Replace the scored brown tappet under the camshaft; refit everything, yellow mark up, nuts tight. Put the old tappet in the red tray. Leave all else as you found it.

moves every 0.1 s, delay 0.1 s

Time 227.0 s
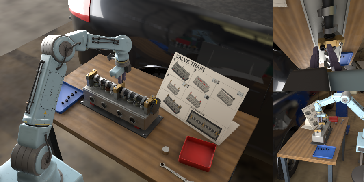C540 R482714527500600500437500423021e427635474

R502500496500555500500
R501501496500555500500
R500500495500555500500
R499500494501556500500
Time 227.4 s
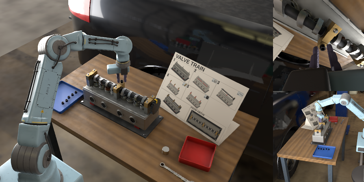C540 R483714526500600500400500495021e421638479

R498500497501546500500e484510512
R496500499500529500500
R497500500500515500500
hold
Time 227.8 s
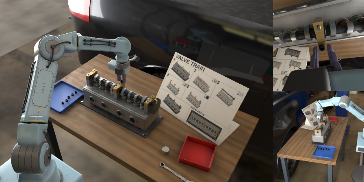C540 R482714524500600500418500557021e415642483

R500500500
hold
hold
R500500500500500500479
hold
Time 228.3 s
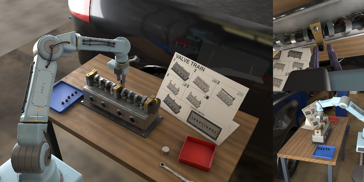C540 R482714524500600500421500561021e414642484

hold
hold
hold
hold
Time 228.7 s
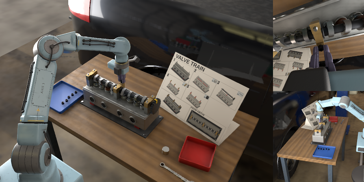C540 R482714524500600500421500561012e414642484

R501500500500487500500
R501500502499464500500
R502500503499448500500
R501500503500443500500
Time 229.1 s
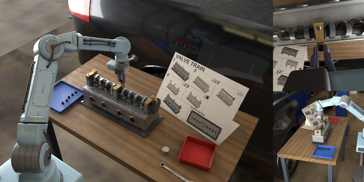C540 R482714525500600500405500530012e418639480

R501500503500442500500
R500500503499442500500
R499500503500443499500
R499500502500443500500
